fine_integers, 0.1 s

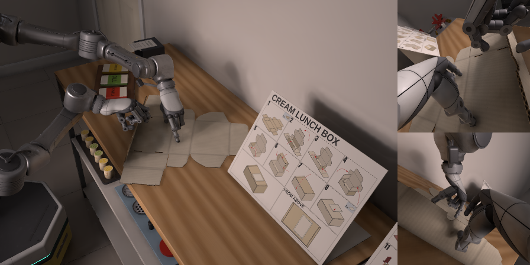R 715 -33 67, 52 3 -85, 85 6 52, 27, tips 15 19 122, 17 77 124, 7 47 80, -11 44 71. L 811 18 14, 1 -1 -100, -52 85 -1, 75, tips 9 12 132, 16 -111 134, 6 -47 81, -11 -43 72. Base. Camera 1030 -1174 920, -8 79 -60, 99 10 0
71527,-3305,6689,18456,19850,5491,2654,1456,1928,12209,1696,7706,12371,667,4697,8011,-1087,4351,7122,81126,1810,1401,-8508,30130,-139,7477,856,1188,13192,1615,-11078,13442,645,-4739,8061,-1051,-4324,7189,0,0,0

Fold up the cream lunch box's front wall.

74089,-3368,4352,18718,20089,5247,1640,1456,2628,12109,1696,7506,12171,667,4696,7727,-1087,4351,6833,80943,1974,-228,-8589,30235,-38,6005,964,611,13338,1761,-9773,13746,644,-4738,8052,-1049,-4325,7180,0,-5,-4
